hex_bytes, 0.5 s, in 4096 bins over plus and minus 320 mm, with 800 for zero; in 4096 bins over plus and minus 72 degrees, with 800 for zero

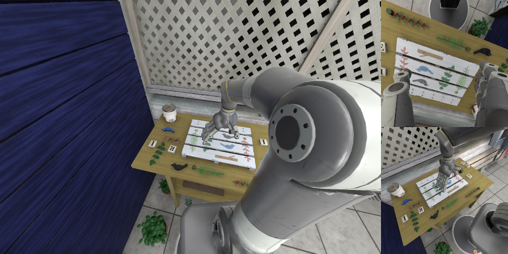R 164 532 449, 0 100 0, -100 0 -6, 152, tips 0 -92 176, 30 90 178, 0 90 178, -30 90 178. Base. Camera 811, 0 71 70, 100 0 0

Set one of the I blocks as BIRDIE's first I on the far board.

7918517DC8008008000008008008008008008008008008008008008007FF8007FE
